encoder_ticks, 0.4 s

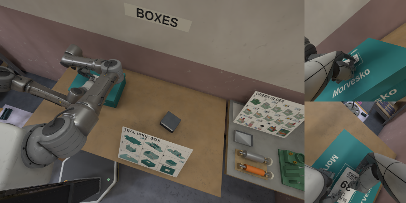R joints 67 33 -80 86 72 -79 -4, 623 -158 168, -17 -61 -77, 27 72 -63, 11, tips 16 32 134, 16 73 134, 7 47 75, -11 45 68. L joints 67 9 -107 93 7 -72 113, 533 -193 131, 22 -7 -97, -93 29 -24, 0, tips 27 -86 102, 30 -120 131, 5 -44 70, -11 -40 63. Torso joints 869. Base. Camera -40 -490 1062, 44 -11 -89, -7 -99 9
2808,2429,1140,3025,2863,1151,2000,11,16,32,134,16,73,134,7,47,75,-11,45,68,2815,2154,836,3103,2130,1223,3334,0,27,-86,102,30,-120,131,5,-44,70,-11,-40,63,869,0,0,2048

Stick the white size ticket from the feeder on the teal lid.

2809,2428,1141,3025,2864,1151,2000,9,15,33,134,16,69,136,7,47,80,-11,44,72,2816,2152,837,3098,2151,1232,3324,0,27,-86,102,31,-109,134,6,-43,70,-11,-40,63,869,0,0,2048
